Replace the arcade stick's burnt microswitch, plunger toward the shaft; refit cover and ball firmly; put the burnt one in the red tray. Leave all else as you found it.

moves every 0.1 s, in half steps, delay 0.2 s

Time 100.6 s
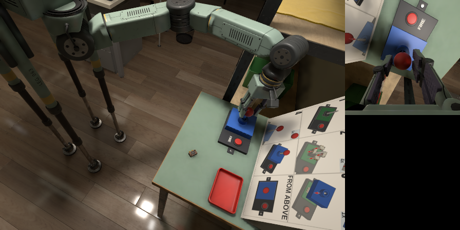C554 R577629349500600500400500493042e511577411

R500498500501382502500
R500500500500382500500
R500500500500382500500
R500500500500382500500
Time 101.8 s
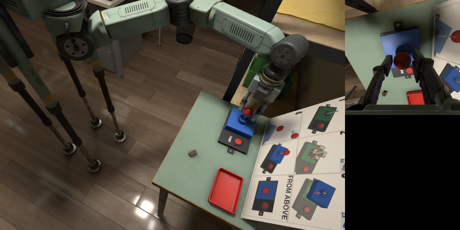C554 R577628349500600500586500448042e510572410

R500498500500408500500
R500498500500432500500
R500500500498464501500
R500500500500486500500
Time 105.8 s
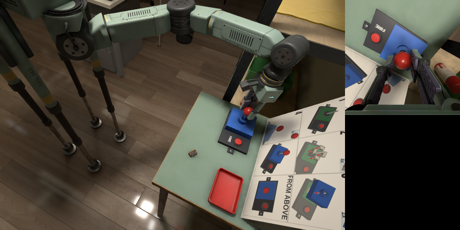C554 R577629349500600500492500600033e511580410

R498504501500564500500
R498502501500576500500
R498502501502558499500
R500502500502532499500
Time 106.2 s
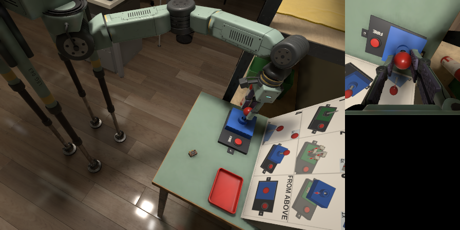C554 R577629349500600499517501599034e511580411

R503502500500514500500
hold
hold
R500500500500500500500
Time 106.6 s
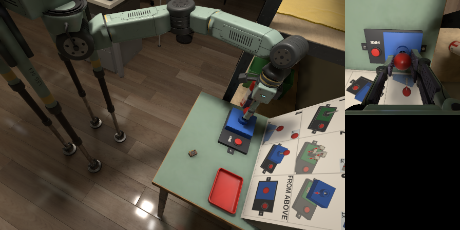C554 R577629350500600500542500591033e512580411

hold
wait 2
R502500499500492500510
R503500500500478500509
R503500500500442500500
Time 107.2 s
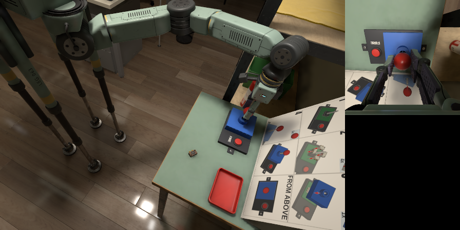C554 R577629349499600500543500590033e512580411

R500500500500404500500
R499500498500384500500
R500500500500382500500
R500500500500382500500
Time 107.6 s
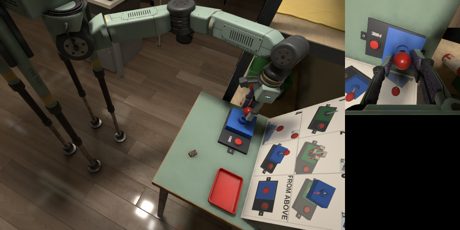C554 R577629350500600500506500600042e511580411

R500500500500382500500
R500500500500380500500
R500500500500378500500
R500498500498380501500
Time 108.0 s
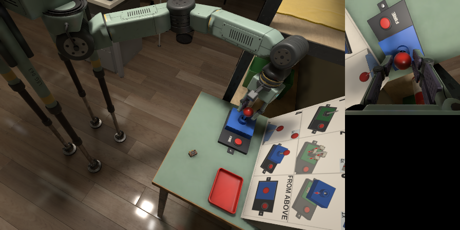C554 R577629349500600500430500571042e511578411

R500498500498382501500
R501500502501382502500
R500500500501382502500
R499500498500382500500
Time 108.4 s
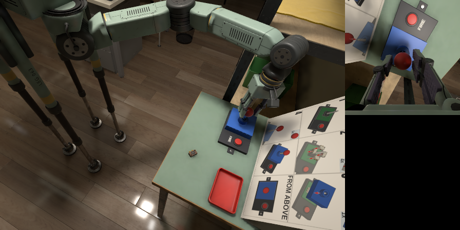C554 R577629349500600499400500492042e511577411

R500500500500386500500
R500500500500406500500
R500500500500430500500
R500500500500462500500
